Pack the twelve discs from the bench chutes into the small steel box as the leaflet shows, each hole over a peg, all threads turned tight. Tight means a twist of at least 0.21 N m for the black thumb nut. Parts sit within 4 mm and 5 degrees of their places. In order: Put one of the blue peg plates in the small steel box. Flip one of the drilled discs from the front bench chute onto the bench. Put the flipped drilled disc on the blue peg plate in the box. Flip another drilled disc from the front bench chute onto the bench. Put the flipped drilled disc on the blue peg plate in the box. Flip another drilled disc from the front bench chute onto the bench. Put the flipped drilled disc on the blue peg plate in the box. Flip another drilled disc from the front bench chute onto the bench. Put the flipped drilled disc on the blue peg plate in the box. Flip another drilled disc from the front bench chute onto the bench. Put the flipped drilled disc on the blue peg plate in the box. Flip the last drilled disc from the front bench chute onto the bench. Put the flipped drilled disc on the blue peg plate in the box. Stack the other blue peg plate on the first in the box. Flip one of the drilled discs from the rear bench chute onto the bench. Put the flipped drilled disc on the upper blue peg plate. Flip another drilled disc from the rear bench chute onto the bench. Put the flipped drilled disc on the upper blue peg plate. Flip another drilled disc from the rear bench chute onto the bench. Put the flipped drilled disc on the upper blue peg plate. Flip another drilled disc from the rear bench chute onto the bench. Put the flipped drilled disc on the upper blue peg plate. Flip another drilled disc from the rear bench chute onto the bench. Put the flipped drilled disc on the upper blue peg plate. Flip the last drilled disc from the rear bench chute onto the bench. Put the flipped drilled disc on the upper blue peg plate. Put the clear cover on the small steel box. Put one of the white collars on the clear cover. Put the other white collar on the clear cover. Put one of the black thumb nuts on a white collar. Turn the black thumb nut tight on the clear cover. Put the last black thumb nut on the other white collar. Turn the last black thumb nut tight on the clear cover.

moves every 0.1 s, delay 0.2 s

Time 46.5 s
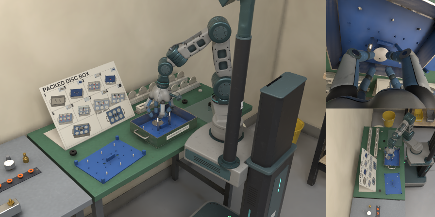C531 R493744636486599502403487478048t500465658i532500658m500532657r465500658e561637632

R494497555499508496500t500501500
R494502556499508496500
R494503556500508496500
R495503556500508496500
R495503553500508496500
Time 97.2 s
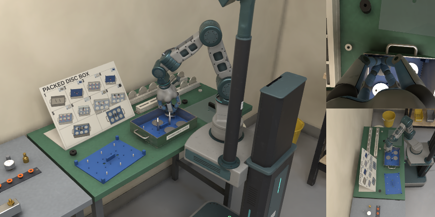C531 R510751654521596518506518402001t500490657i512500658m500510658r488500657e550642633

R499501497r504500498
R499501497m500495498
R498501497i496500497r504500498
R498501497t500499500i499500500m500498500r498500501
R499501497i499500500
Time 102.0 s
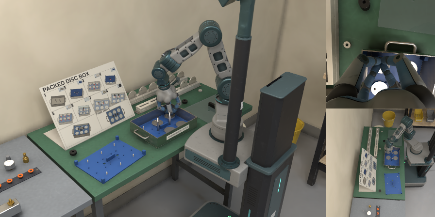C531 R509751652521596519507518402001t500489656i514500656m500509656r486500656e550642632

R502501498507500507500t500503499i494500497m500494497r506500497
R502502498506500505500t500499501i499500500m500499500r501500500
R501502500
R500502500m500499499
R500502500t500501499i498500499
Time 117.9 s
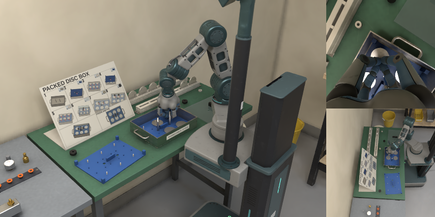C531 R508752645506594535548528417000t500490657i514500657m500508656r486500657e552640627

R500498500494493500500
R500497500491490500500
R501498501489487500500
R501499501488486499500
R500500501488486499500
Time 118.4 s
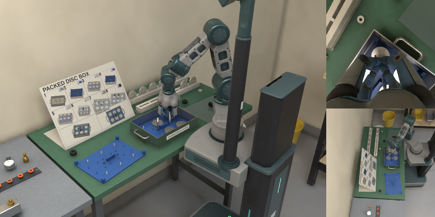C531 R507752645502597524560518422000t500490657i514500657m500508656r486500657e558639630

R499501501488486500500
R500502501489487500500
R500502501491490500500
R500503500493493500500
R500502500496496500500
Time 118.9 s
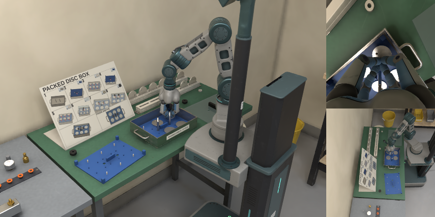C531 R508752645500600506576504435000t500490657i514500657m500508656r486500657e560639633

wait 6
Rm500498499
hold
hold
R500501499
R499502498
hold
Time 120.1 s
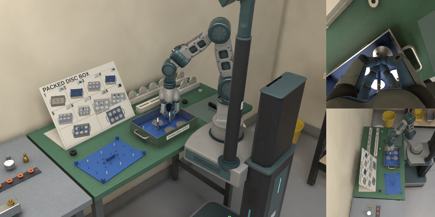C531 R507752645500600501579500439000t500490657i514500657m500508656r486500657e560639635

R499501498
R499501498
R498501497
R498502497i497500498
R498501497
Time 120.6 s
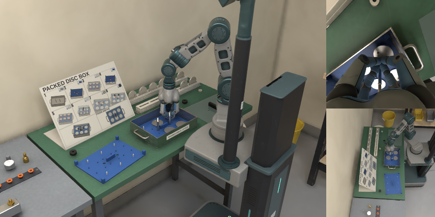C531 R507753644500600501579500439000t500490657i514500657m500508656r486500657e559639634

R499501498
R499501498
R498501498
hold
R498502499
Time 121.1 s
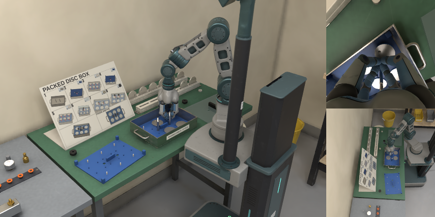C531 R506753643500600501579500439000t500490657i514500656m500508656r486500657e559639634

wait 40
Ri498500499
hold
hold
hold
hold
hold
hold
hold
hold
hold
hold
hold
hold
hold
hold
hold
hold
hold
hold
hold
hold
hold
hold
hold
hold
hold
hold
hold
hold
R500496500t500501499i499500499m500499499r502500499
R500492501t500488502i511500502m500513502r489500501
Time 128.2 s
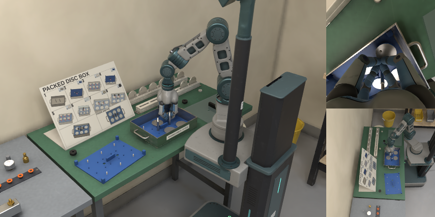C531 R505753642500600501579500439000t500490657i514500656m500508656r486500657e558639634

R501490501t500473503i531500503m500535504r469500503
R500490500t500465501i541500501m500542501r459500501
R500490500t500468499m500536499
R500490500m500520498r483500498
R500489500i506500499
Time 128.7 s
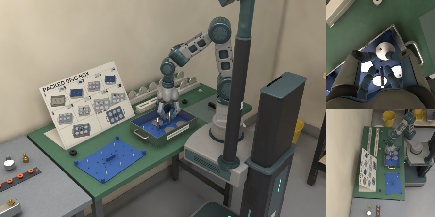C531 R505749642500600501579500439051t500465659i539500659m500536660r461500659e561639634

R499490501t500495500
R499491503500501500500t500496500r500500499
R500491504500502500500i499500500m500500499r501500500
R500492507500503500500m500499500
R500494510501503501500t500499500
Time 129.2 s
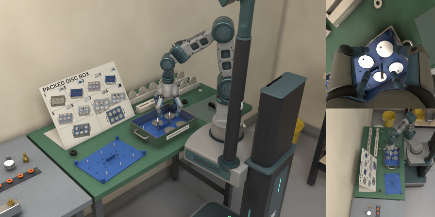C531 R505744643500600501578501438091t500446657i556500658m500556658r444500657e565638633

R499495512501504501500t500501500
R500496512500504501500i499500500
R500498512500505500500
R499498512501505500500
R499498512501505501500
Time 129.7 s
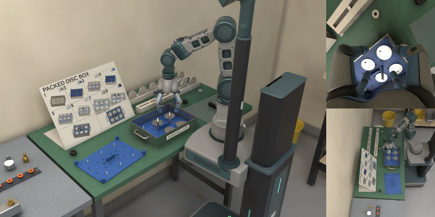C531 R505741649499600501574502433091t500445658i555500658m500555658r445500657e566638634

R500498512501504501500
R500497512500504501500
R499497512500504501500
R499498513501505501500
R500498512501505501500
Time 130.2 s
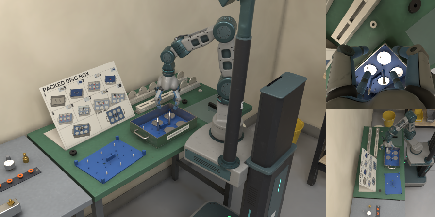C531 R505739655497600502568503427091t500445658i555500658m500555658r445500657e566638635

R500497512501505501500
R499497512501504500500
R499497512500504500500
R499498512500505501500
R500498513501505501500
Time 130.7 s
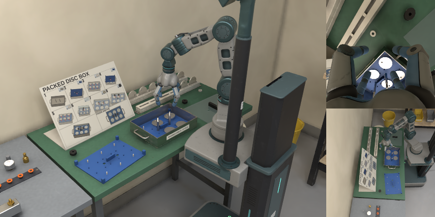C531 R504738661497600504562505422091t500445658i555500658m500555658r445500657e565638636

R500498513501504501500
R500499512501504501500
R500502511500504501500
R499506509500504500500
R499511506
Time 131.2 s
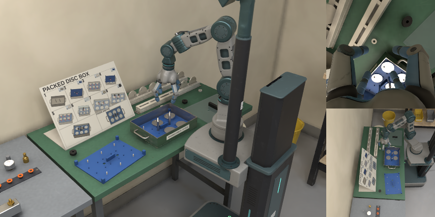C531 R504737668495600505555507417091t500445658i555500658m500555658r445500657e565639638

R500513502501501500500
R501513500
R500513499
R499514500
R500513500
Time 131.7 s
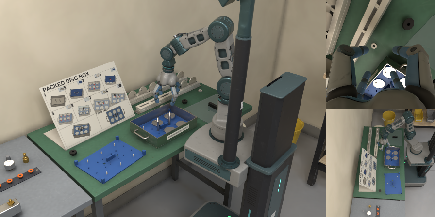C531 R504743670496600505552507415091t500445658i555500658m500555658r445500657e562639639

R500512500
R500507500
hold
hold
hold
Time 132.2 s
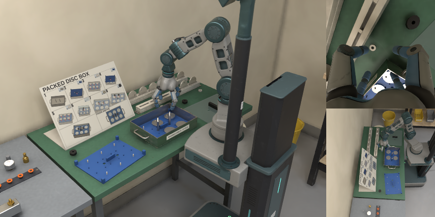C531 R504749670495600505552507415091t500445658i555500658m500555658r445500657e559641641

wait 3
R500501500
R500504500
R500506500
R499506500
R500505499
R500505500
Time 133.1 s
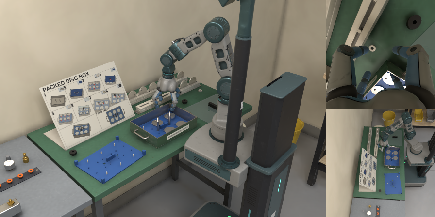C531 R504751670495600505552507415091t500445658i555500658m500555658r445500657e557641641

R500505500
R500504500
R502502500500502500500
R503501500500505500500
R505500499500508500500
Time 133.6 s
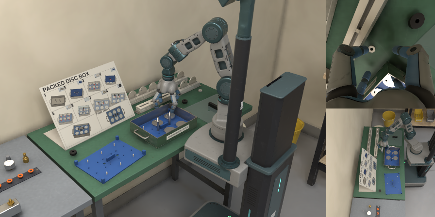C531 R504753670495600505552507415091t500445658i555500658m500555658r445500657e556641642

R506500499500509500500
R506500499500509500500
R505500499500509500500
R505500499500509500500
R505500498500508500500
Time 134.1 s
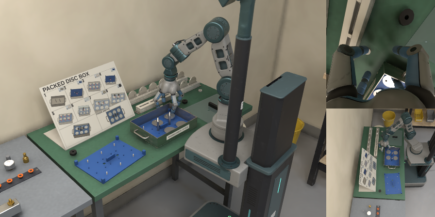C531 R507753670496600506539507408090t500445658i555500658m500554658r445500657e558641641

R505501498500508500500
R505501498500509500500m500501499
R506501498500509500500
R506501498500509500500
R505500498500509500500m500501500
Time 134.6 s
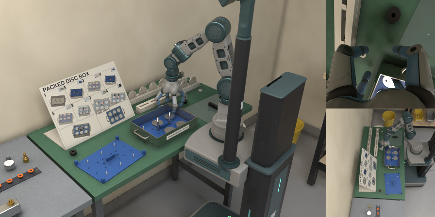C531 R510753669497600507524507403089t500445658i555500658m500553657r445500657e559640640

R505500498500509500500
R506500498500508500500
R505500498500508500500
R503500498500506500500
R501500499
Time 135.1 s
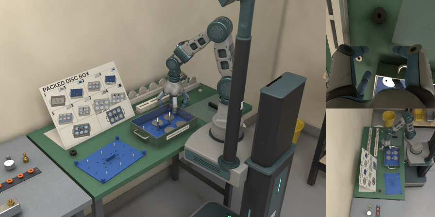C531 R513754668498600507507507400091t500445658i555500658m500555657r445500657e562640639

hold
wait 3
R501500499
hold
R501501498
hold
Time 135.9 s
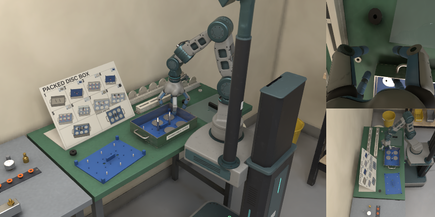C531 R513754667498600507505507400091t500445658i555500658m500555657r445500657e562640639

R500500499
hold
hold
hold
Rm500500501
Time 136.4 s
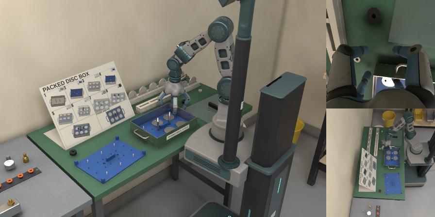C531 R514754667498600507505507400091t500445658i555500658m500555657r445500657e562639639

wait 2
R500492500
R500482500
R500471500
R500466500
R500471500
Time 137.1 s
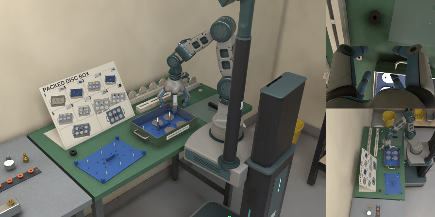C531 R514749667498600507505507400091t500445658i555500658m500555658r445500657e564639638

R500480500499501499500
R500489500
hold
hold
hold
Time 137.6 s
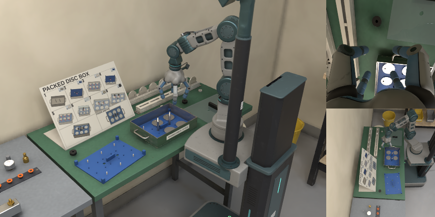C531 R514737667498600507504507400091t500445658i555500658m500555658r445500657e571637634

R502500509500507500500t500506500i494500500m500494500r506500500
R505500520500515501500t500512500i488500500m500488500r512500500
R508500532499525501500t500512500i488500500m500487499r512500500
R511500541498533501500t500512500i488500500m500487499r512500500
R513501547498538501500t500512500i487500500m500488500r512500500e493506520
R514501550499540501500t500503499i495500499m500495499r504500499
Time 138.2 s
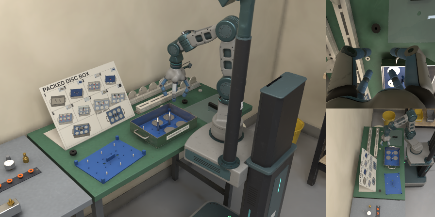C531 R516737674499600506483506402071t500455658i546500658m500545658r454500658e570638637

R515500550499541501500t500506498i490500497m500490497r510500497
R513500550499541501500t500501500i498500500m500498500r502500500
R513501550499540501500t500505500i495500499m500495499r505500499
R514501550499540501500t500506499i492500498m500493498r507500498
R514500548499538501500t500500501i499500500m500500501r501500500
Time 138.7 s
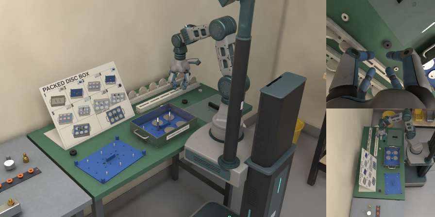C531 R523737703501600502417502444047t500466657i533500657m500532656r466500656e564643652

R512500543499535501500t500502499i496500499m500496499r504500499
R509502532500526500500t500497501i504500502m500504502r497500502
R505504520500516500500i504500502r497500502
R502504508501507500500
hold
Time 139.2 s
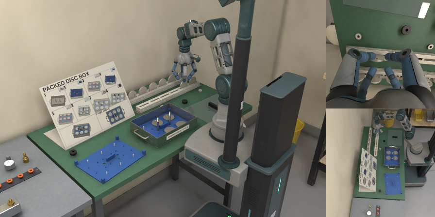C531 R529738723500600499400500498041t500469656i529500656m500529656r470500656e561648664

R500500500
R500499500500500500500m500501500
hold
hold
R499507499t500505500i495500500m500495500r505500500
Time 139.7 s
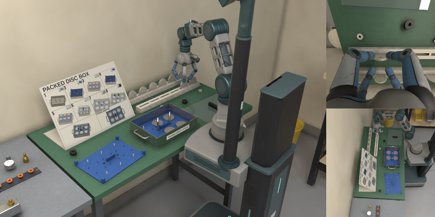C531 R530739725500600500400500504046t500467657i533500658m500533657r467500658e561649665

R499515500m500495500
R500517500t500505500i495500500r505500500
R500515500t500505500i495500500m500495500r505500500
R500509500t500505500i495500500m500495500r505500500
Rt500501499i497500499m500498499r503500499
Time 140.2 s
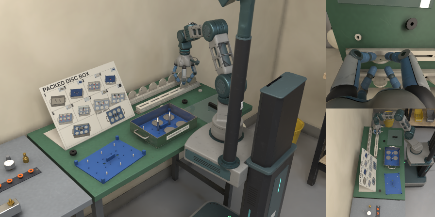C531 R530744725500600499400500504037t500473657i528500658m500528657r472500658e560650667

Rt500504498i492500497m500493497r508500497
Rt500502500i497500499m500498499r503500499
Rt500502501i497500501m500498501r503500501
Rt500502502i498500502m500499502r501500502
Rt500504500i497500501m500498501r503500501
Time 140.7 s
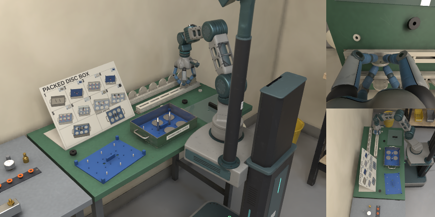C531 R530746725500600500400500504025t500478657i521500656m500522656r479500656e560650667

Rt500505500i495500500m500496500r504500500
Rt500506500i495500500m500495500r505500500
Rt500505500i495500500r505500500
Ri495500500m500496500r501500500
Rt500503498i496500498m500497498r504500498
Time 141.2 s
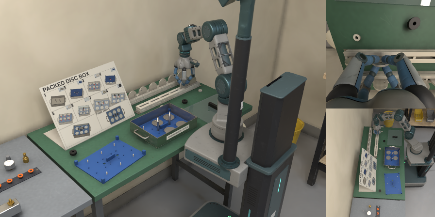C531 R530746725500600500400500504015t500484658i515500658m500518658r484500658e560650667

Rt500507496i490500494m500490495r511500494
R500500500t500511494i484500490m500484491r518500490
R500498500t500511494i483500490m500483491r519500490
R501490499501500500500r518500490
R503483495502500502500
R512484481508500508500e532481468
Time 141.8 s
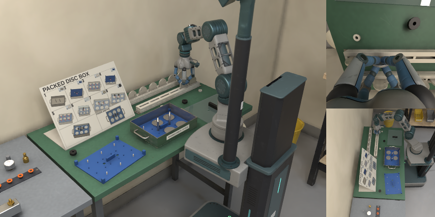C531 R530746725500600500400500504010t500486657i513500657m500516656r485500657e560650667

R522491467515500514500
R529496456519500518500
R527502455519500518500
R521509464515500515500
R515513476510500511500
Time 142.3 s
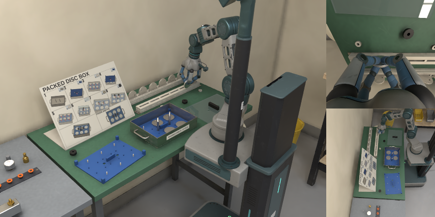C531 R537740714483597519402482503010t500487656i513500657m500515656r485500657e577640647

R509516485506500506500e515500493
R505518491503500503500e508503503
R504517494502500502500e502504508
R502516498e500505509
R501509499
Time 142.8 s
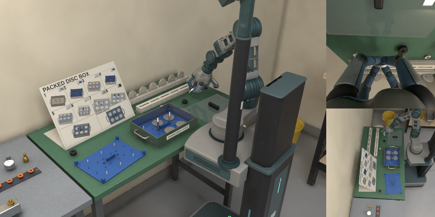C531 R544747702467587536406466498010t500487656i513500657m500515656r485500657e590638635

hold
hold
R500500500
R499501501t500507497i488500494m499488494r514500493
R498501502496500497500t500502499i496500498m500496498r505500498
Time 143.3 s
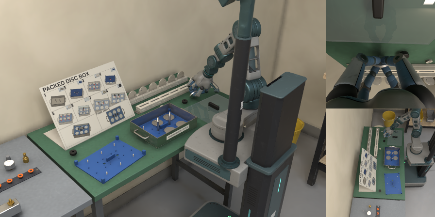C531 R544751702466587537406465497010t500487656i513500657m500515656r485500657e590640637

R497502503493500494500t500499500i501500500m500501500r499500500
R496503504491499492500t500497500i503500500m500503500r497500500
R496505504491500491500t500495500i505500500m500505500r495500500
R495505504491500491500t500482500i519500500m500518500r483500500
R496504504491500492500t500474499i530500499m500529500r472500499
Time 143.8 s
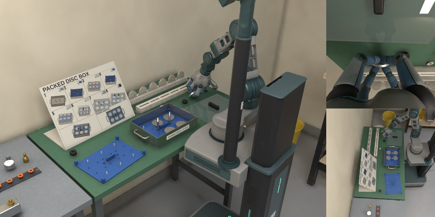C531 R543752703475593526403474501017t500483657i517500657m500519657r482500657e585640642

R496503504491500492500t500480500i521500500m500519501r480500500
R496504505491500492500t500491500i510500500m500508500r490500500
R496504505491500491500t500499501i501500500r499500500
R496504504491500491500m500499500
R496504504492500492500
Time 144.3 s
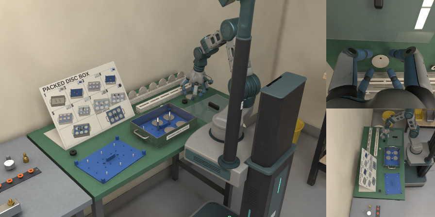C531 R542754705488599512401488503063t500459657i541500657m500541657r459500657e579643649

R496504504493500493500
R498502502495500496500
hold
hold
hold
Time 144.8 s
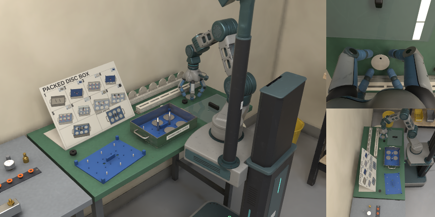C531 R540756706500600499400500504062t500459658i541500657m500540657r459500657e570646657

hold
R499501501501507499500t500505500i496500500m500495500r505500500
R498501502501514499500
R497502503500519500500i496500500
R497503504500521500500m500497500r502500500
